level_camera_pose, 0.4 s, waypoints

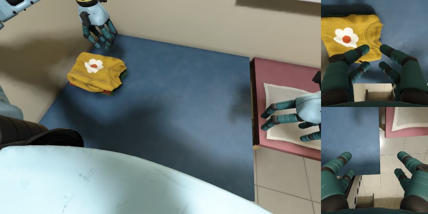R 335 361 136, 0 100 0, 95 0 -31, 81, tips 19 -48 131, 19 48 131, -19 48 131, -19 -48 131. L -204 346 451, 0 100 0, 96 0 -26, 17, tips 19 16 131, 19 -17 131, -19 -17 131, -19 16 131. Base. Head 20 62. Camera 1312, 0 88 47, 100 0 0
R584590284500600500595500469081t500500500i500500500m500500500r500500500 L449587363500600500596500474017t500500500i500500500m500500500r500500500 B500500500 E500500

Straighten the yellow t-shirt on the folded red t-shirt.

R583590284500600500595500470081 Li500499500r500500501 B491491500
